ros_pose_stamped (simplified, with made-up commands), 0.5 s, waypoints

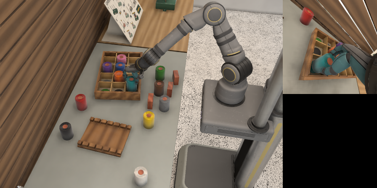R 532 -17 899, -1 -3 -100, 93 -36 0, 45, tips 13 10 105, 17 68 105, 3 68 106. Base. Camera 284 1014 1878, 13 -69 -71, -98 -19 0
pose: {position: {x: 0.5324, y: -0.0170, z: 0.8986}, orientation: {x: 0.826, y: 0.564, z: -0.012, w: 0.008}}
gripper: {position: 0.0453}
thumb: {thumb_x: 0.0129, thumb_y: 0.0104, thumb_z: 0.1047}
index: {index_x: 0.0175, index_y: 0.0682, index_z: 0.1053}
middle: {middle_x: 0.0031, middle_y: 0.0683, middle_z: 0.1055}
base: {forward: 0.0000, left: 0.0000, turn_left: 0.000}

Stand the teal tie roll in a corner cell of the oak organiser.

pose: {position: {x: 0.5324, y: -0.0168, z: 0.8705}, orientation: {x: 0.826, y: 0.564, z: -0.011, w: 0.009}}
gripper: {position: 0.0304}
thumb: {thumb_x: 0.0137, thumb_y: 0.0280, thumb_z: 0.1024}
index: {index_x: 0.0169, index_y: 0.0577, index_z: 0.1043}
middle: {middle_x: 0.0035, middle_y: 0.0609, middle_z: 0.1043}
